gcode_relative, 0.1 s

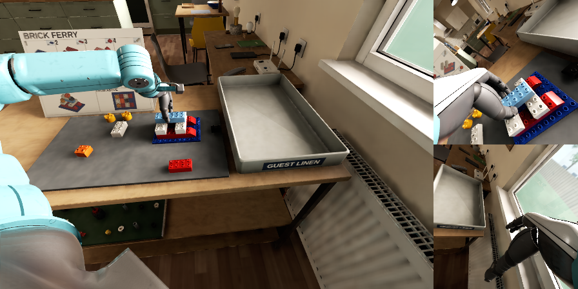R 465 -115 349, 0 0 -100, 100 0 0, 96, tips 15 -12 123, 21 106 124, 4 106 125. L 503 450 81, 1 0 -100, -78 -63 -1, 30, tips 15 -22 124, 21 -67 126, 4 -68 125. Base. Camera 196 46 427, 58 40 -71, 56 -83 0

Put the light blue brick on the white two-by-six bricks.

T2 G91 G1 X-0.5 Y-1.4 Z5.6 A0.0 B0.0 C0.0 S33.6
T2 M100 (thumb) 0.2 1.3 0.0
T2 M100 (middle) 0.0 -2.2 0.2
